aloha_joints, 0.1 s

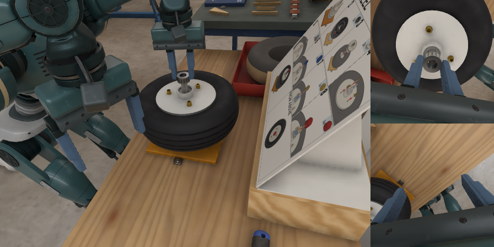R joints 132 52 -115 91 -66 99 -115, 460 -311 255, 1 0 -100, -50 -87 -1, 97. L joints 107 8 -89 74 -74 98 -14, 478 -13 205, 0 0 -100, -99 -16 0, 30. Torso joints 260. Base. Camera 685 -541 529, -29 70 -65, 95 30 -10
[1.871, 0.140, -1.556, 1.291, -1.296, 1.707, -0.241, 0.28, 2.306, 0.916, -2.006, 1.582, -1.145, 1.730, -2.015, 0.88, 0.260, 0.000, 0.000, 0.000]

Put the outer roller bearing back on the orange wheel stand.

[1.868, 0.145, -1.557, 1.300, -1.299, 1.704, -0.239, 0.00, 2.306, 0.916, -2.005, 1.582, -1.145, 1.730, -2.014, 0.88, 0.260, 0.000, 0.000, 0.000]
